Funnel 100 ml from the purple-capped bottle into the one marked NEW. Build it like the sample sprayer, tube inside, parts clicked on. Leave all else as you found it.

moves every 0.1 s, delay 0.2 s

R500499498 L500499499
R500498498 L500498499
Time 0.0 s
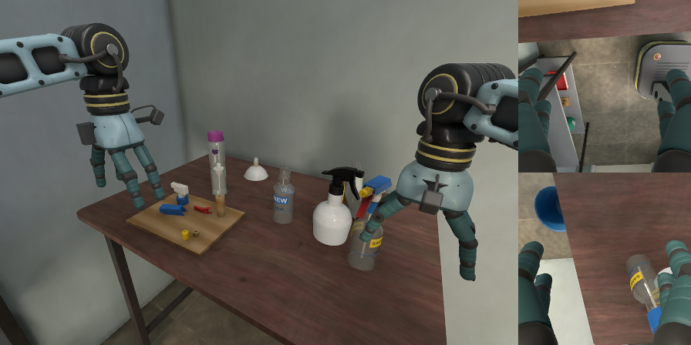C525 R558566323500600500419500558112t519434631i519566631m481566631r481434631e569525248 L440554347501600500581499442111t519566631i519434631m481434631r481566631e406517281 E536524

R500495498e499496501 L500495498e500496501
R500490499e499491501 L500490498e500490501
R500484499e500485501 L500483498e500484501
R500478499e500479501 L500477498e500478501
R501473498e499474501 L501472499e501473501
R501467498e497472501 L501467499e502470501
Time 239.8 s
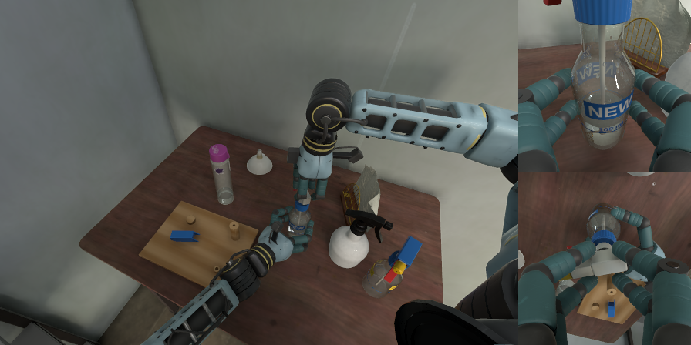C547 R525611336496600501491501400014t519484631i519515631m481516631r481485631e597556306 L525643335566517573574500433049t518531630i519466631m481466631r481531631e440616238 E477547

hold
Rr500499501
Ri500503500r500498501
hold
R500500499500501500500
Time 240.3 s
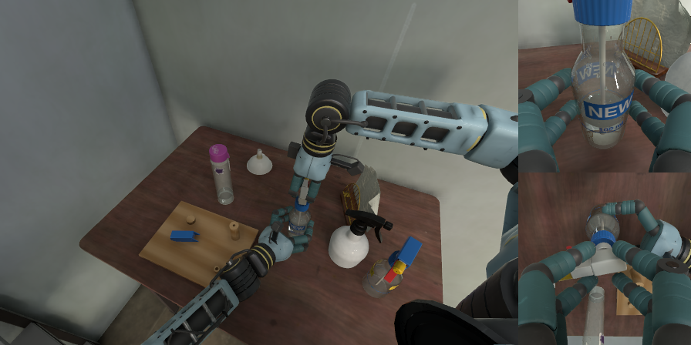C547 R525611336497600502459501409015t519484631i519515631m481516631r481485631e597556306 L526643335566517573575500433049t518531630i519466631m481466631r481531631e440616238 E477547

R499500499500507500500
R499500499500514500500i500502501
R499500499500514500500
R500500499500510500500
hold
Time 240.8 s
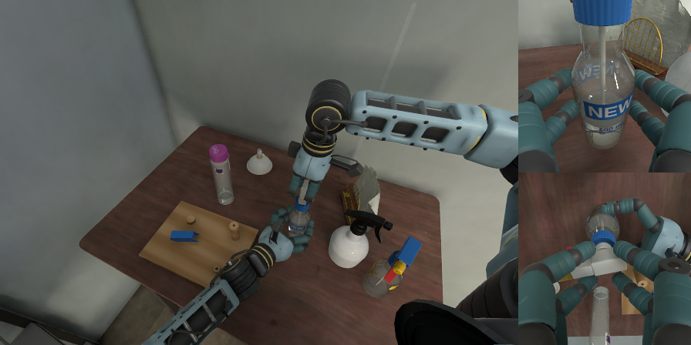C547 R525611336497600502452501412016t519484631i519516631m481516631r481485631e597557306 L525643336566517573575500433049t518531630i519466631m481466631r481531631e441616238 E477547

Ri500501500
hold
hold
R499500499500508500500r500497500
R499499498500515500500r500497501
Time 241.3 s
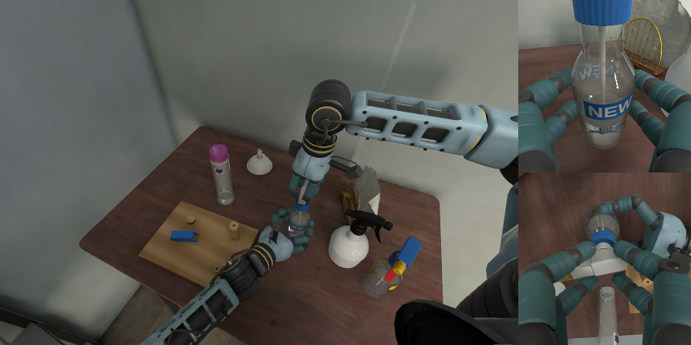C547 R525611336497600503447501415015t519484631i519516631m481516631r481485631e598557306 L526643336566518573574500433049t518531630i519466631m481466631r481531631e440616239 E477547

R499500498500515500500r500497501
Ri500502501
Rr500494502
Ri500504501
Rr500493502
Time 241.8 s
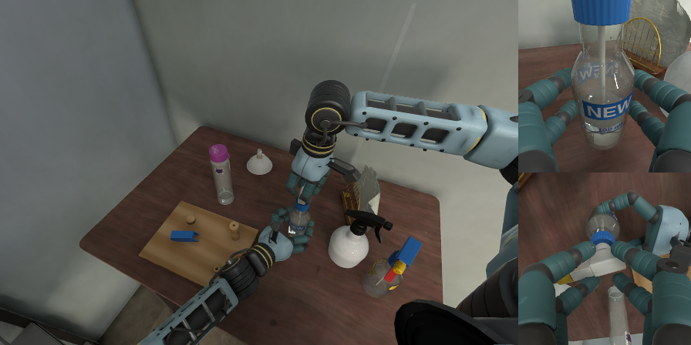C547 R525611335497600503437501422013t519484631i519513630m481516631r481487630e597557306 L526643335567518572574500432048t518530630i519466631m481466631r481531631e440615239 E477547

Ri500505501
R500500500500492500500t500498500i500509502m500503500r500489502
R500500500500474500500i500510502r500488502
R500500500500466500500i500510502m500502500r500488502
R500500499500473500500i500509501r500489502
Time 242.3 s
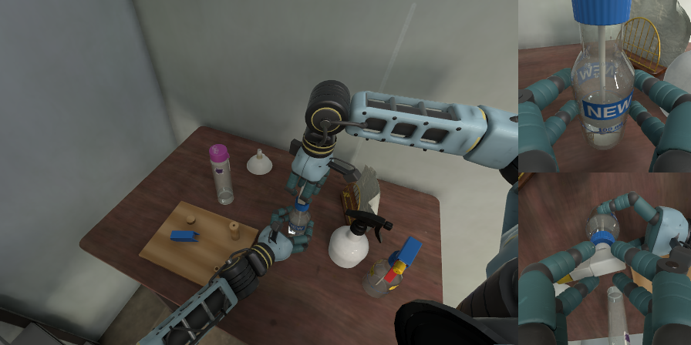C547 R525611336497600503441501420015t519483631i519514631m481517631r481486630e597557306 L526643336567518572573500432048t518530630i519466631m481466631r481531631e439615240 E477547

Ri500504500r500492501
Ri500498499r500496500
R499499499500499500500i500496499r500501500
Ri500496499r500503500
Rr500504500
